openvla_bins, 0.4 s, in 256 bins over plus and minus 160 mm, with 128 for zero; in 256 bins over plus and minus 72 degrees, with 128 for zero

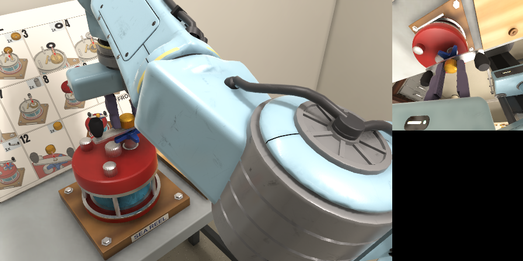R -95 -25 510, 2 81 59, 87 -30 39, 23. Camera 449, -1 -80 -59

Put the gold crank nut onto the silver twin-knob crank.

130 131 125 129 170 159 0
